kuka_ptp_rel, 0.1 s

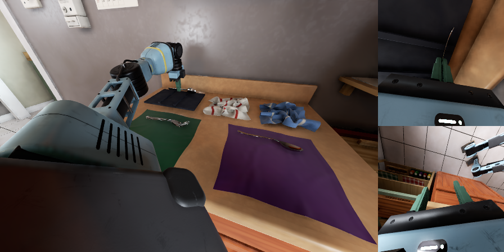R joints 139 41 -65 114 -65 116 -172, 418 -184 1005, 0 -1 -100, -96 29 0, 60. L joints -15 107 61 40 88 -90 -78, 449 798 932, 16 17 -97, 65 72 23, 2. Torso joints 262. Base. Head 66 34. Camera 194 81 1180, 34 75 -57, 91 -41 0

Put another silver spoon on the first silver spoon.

L: PTP_REL {A1 2.20, A2 -0.37, A3 -0.02, A4 1.85, A5 -1.25, A6 -1.76, A7 1.11}
L: GRIP(4.2)
